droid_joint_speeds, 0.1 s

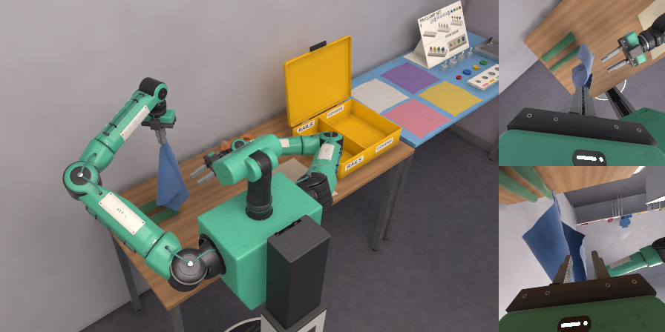R joints 64 54 -73 117 141 -32 -68, 500 -47 246, 0 98 -18, -100 0 1, 38. L joints 116 21 -83 87 114 -106 -155, 549 46 455, 1 -1 -100, -72 -69 0, 2. Torso joints 619. Base. Camera -689 591 1519, 59 -44 -67, -61 -79 -1

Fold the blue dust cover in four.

[0.22, -0.19, -0.28, -0.02, -0.03, 0.23, 0.06, 0.67, 0.00, 0.01, 0.00, 0.01, 0.00, 0.00, 0.00, 1.00, 0.002, 0.000, 0.000, 0.00]
